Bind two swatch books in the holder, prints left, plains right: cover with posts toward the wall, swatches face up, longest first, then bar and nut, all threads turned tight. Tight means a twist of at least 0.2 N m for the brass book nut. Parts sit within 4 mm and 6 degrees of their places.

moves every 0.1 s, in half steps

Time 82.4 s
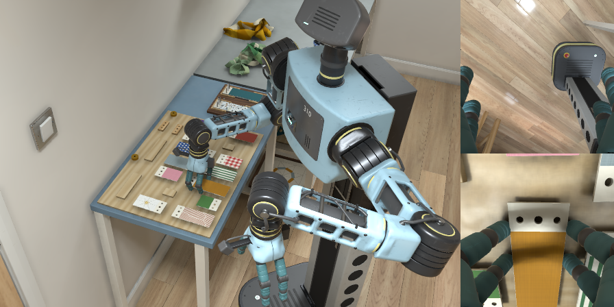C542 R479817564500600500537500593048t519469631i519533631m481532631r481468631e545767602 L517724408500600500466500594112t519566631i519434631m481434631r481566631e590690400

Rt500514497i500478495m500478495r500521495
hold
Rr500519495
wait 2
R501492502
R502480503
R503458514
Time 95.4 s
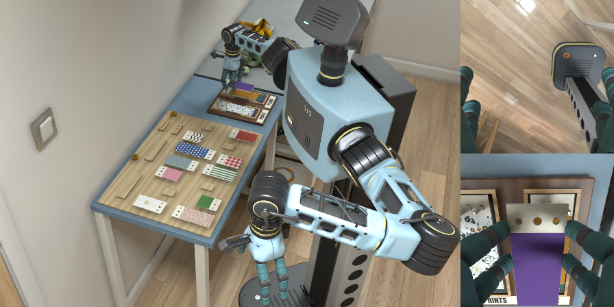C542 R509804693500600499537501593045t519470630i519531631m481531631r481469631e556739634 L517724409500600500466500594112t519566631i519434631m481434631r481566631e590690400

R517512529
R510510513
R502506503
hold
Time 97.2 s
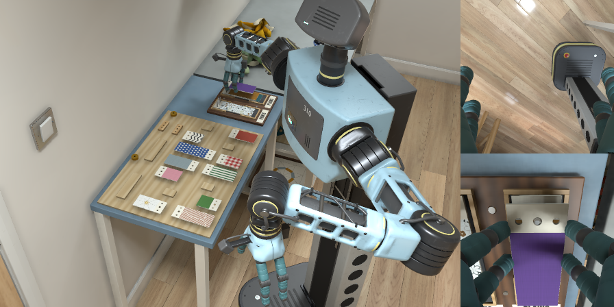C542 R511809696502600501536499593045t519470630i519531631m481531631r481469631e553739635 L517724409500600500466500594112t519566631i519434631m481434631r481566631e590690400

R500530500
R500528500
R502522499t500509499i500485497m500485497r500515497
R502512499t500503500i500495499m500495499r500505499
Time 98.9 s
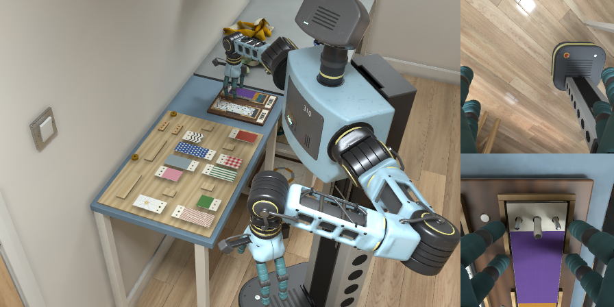C542 R511815696502600501536499593057t519464630i519537631m481536631r481463631e551740634 L517724409500600500466500594112t519566631i519434631m481434631r481566631e590690400

R499458494500496500500t500482501i500518500m500518500r500482500
R495444487500488500500t500474500i500526500m500527500r500474500
R487440466500472500500
R478448441498452501500m500513499
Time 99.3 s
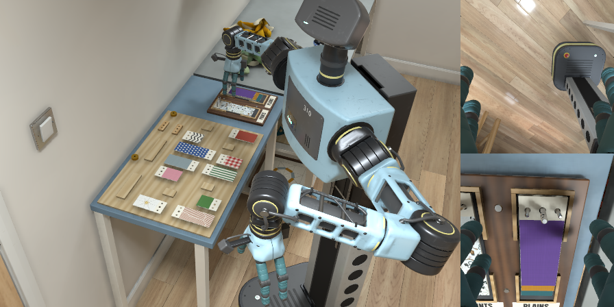C542 R510807694502600501530498595104t519439631i519559632m481560632r481441632e556738635 L517724409500600500466500594112t519566631i519434631m481434631r481566631e590690400

R463466408497426499500e541514479
R453482382496404500500t500499500i500502500r500498500e537518476
R445494363496388500500e530526471
R441498354496378500500e520522475
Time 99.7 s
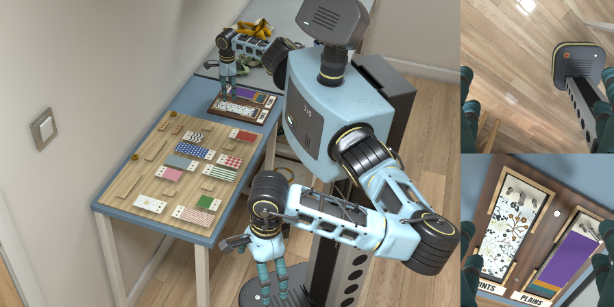C542 R502802677502600502482499598112t519436631i519564631m481564631r481436631e563740631 L517724409500600500466500594112t519566631i519434631m481434631r481566631e590690400

R440500348495374499500
R439500346495374499500
R439500346495374499500e490508499
R439500346496374500500e479508503
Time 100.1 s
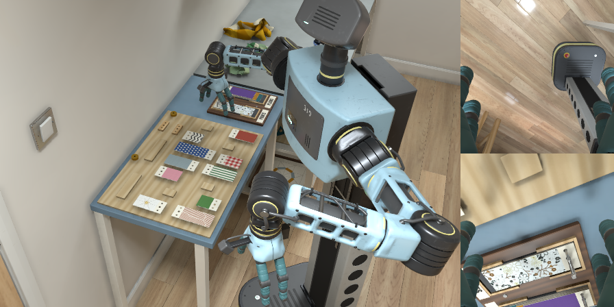C542 R492802652502600502421500561112t519436631i519564631m481564631r481436631e564741629 L517724408500600500466500594112t519566631i519434631m481434631r481566631e590689400

R439500346494374501500
R437500347496372500500
R437500347496372500500
R439498346496372500500
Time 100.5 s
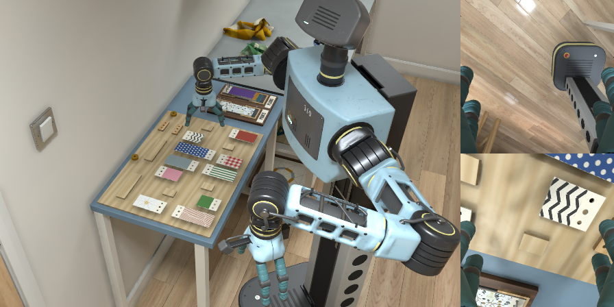C542 R481802626501600502400501493112t519436631i519564631m481564631r481436631e556741633 L517724408500600500466500594112t519566631i519434631m481434631r481566631e590689400

R439498346496374500500
R441500349496376500500
R446508362496386500500
R453518382497400502500
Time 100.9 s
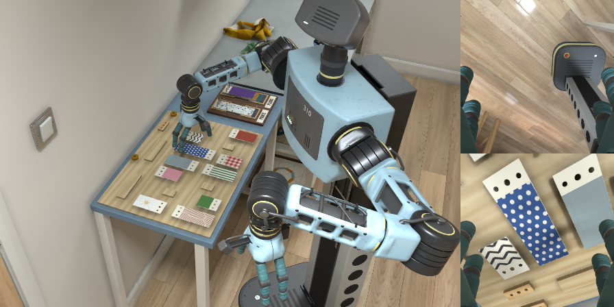C542 R471803601501600501429502429112t519436631i519564631m481564631r481436631e537737637 L517724408500600500466500594112t519566631i519434631m481434631r481566631e590689400

R465530411497422502500
R474540439497446502500
R487538466497468502500
R493530483
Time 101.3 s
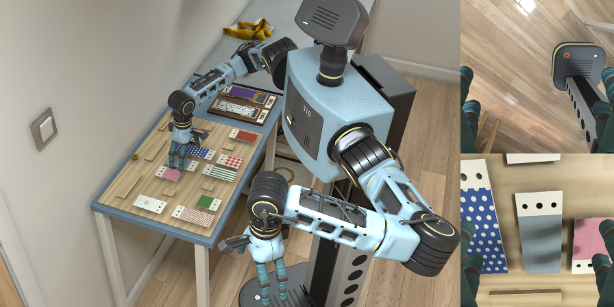C542 R466809588501600501460501408112t519436631i519564631m481564631r481436631e525738634 L517724408500600500466500594112t519566631i519434631m481434631r481566631e590690400

hold
hold
hold
hold
R499500494
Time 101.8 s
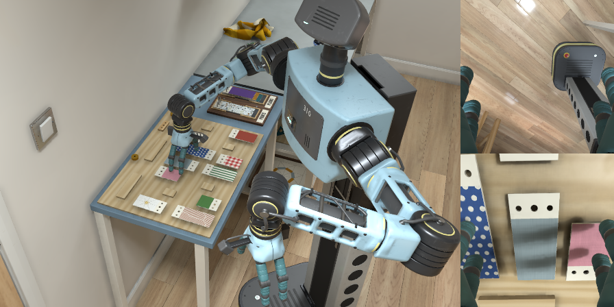C542 R465811588500600500462500407112t519436631i519564631m481564631r481436631e525739634 L517724408500600500466500594112t519566631i519434631m481434631r481566631e590690400

R491500484498500501500
R481500467494500501500
R470500452492500502500
R466500441490498503500
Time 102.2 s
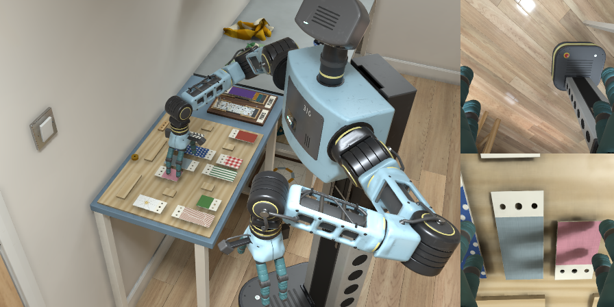C542 R462811583499600497462497407112t519436631i519564631m481564631r481436631e522742631 L517724408500600500466500594112t519566631i519434631m481434631r481566631e590690400

R466500441491498505500
R474502455
R483504471495500503500
R492506486
